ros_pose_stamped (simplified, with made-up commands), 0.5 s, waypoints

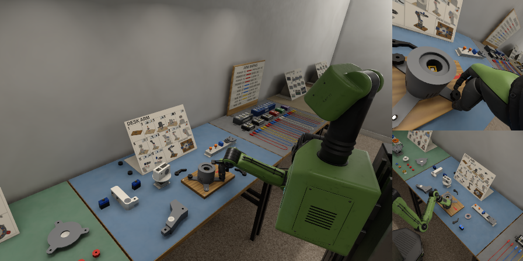R 424 -395 42, 0 0 -100, 44 -90 0, 16, tips 9 24 125, 22 67 126, 7 45 69, -10 43 61. Base. Camera 156 584 826, 36 -81 -46, -90 -43 6
pose: {position: {x: 0.4240, y: -0.3949, z: 0.0423}, orientation: {x: 0.974, y: 0.226, z: 0.000, w: 0.001}}
gripper: {position: 0.0165}
thumb: {thumb_x: 0.0092, thumb_y: 0.0244, thumb_z: 0.1251}
index: {index_x: 0.0219, index_y: 0.0665, index_z: 0.1260}
middle: {middle_x: 0.0067, middle_y: 0.0452, middle_z: 0.0692}
ring: {ring_x: -0.0099, ring_y: 0.0427, ring_z: 0.0609}
base: {forward: 0.0000, left: 0.0000, turn_left: 0.000}

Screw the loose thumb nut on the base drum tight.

pose: {position: {x: 0.4241, y: -0.3948, z: 0.0423}, orientation: {x: 0.974, y: 0.226, z: 0.000, w: 0.001}}
gripper: {position: 0.0000}
thumb: {thumb_x: 0.0101, thumb_y: 0.0443, thumb_z: 0.1235}
index: {index_x: 0.0231, index_y: 0.0458, index_z: 0.1221}
middle: {middle_x: 0.0067, middle_y: 0.0452, middle_z: 0.0683}
ring: {ring_x: -0.0098, ring_y: 0.0426, ring_z: 0.0602}
